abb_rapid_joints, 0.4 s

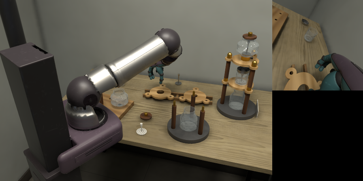R joints 12 73 46 63 -9 45 -76, 640 222 102, 0 0 -100, 9 100 0, 55, tips 15 11 124, 23 82 125, 6 82 125, -10 40 66, -22 39 59. Torso joints 672. Base. Camera -327 -701 848, 56 64 -52, 74 -68 -3
MoveAbsJ [11.8,72.7,45.9,63.2,-9.4,45.2,-75.8], vmax, fine, tool0;
g_MoveTo 55.3;
Set_thumb [15.0,11.5,124.1];
Set_index [23.3,81.9,124.9];
Set_middle [6.4,81.7,125.2];
Set_ring [-9.9,40.0,66.2];
Set_little [-21.5,38.9,59.2];
Set_torso [671.7];
Set_base [0.0,0.0,0.0];

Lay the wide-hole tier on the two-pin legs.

MoveAbsJ [9.1,76.9,45.2,59.0,-9.9,44.1,-76.7], vmax, fine, tool0;
Set_thumb [15.1,11.5,124.1];
Set_index [23.3,82.1,124.9];
Set_middle [6.3,81.8,125.1];
Set_ring [-10.0,40.0,65.7];
Set_little [-21.6,39.7,58.9];
